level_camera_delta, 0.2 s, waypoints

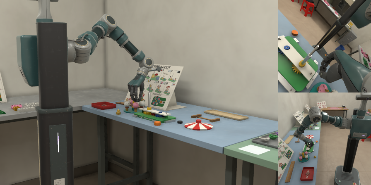R -7 328 1915, 0 100 1, -59 1 -81, 19, tips 16 30 124, 24 64 126, 6 65 125, -10 43 56, -22 42 51. Base. Camera 424, 0 15 99, 100 0 0

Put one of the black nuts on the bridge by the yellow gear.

R520506504499446499486t501515496i499491498m500493497r500499500l501499500 B500500500
